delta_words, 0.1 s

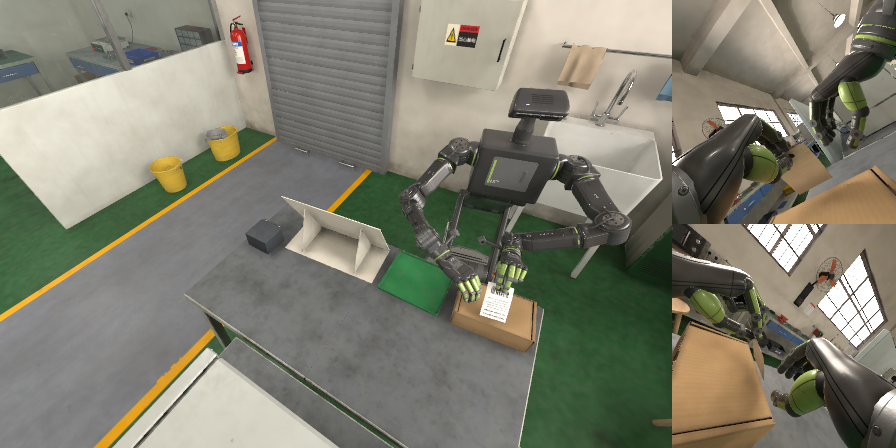R 406 874 577, 30 84 -44, 46 -54 -70, 26, tips 15 26 124, 21 67 126, 4 67 125, -12 68 121, -27 70 109. L 500 852 582, -40 47 -79, 20 88 42, 0, tips 14 -41 123, 23 -51 126, 4 -51 124, -10 -43 56, -22 -42 51. Base. Camera 1825, -2 69 73, 100 3 0

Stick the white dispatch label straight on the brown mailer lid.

R right 0 open 1t500500500i500500500m500500500l500500500 L right 2 down 6 cw 1t506478490i496514493m502511494r500501500l501501501 B500500500
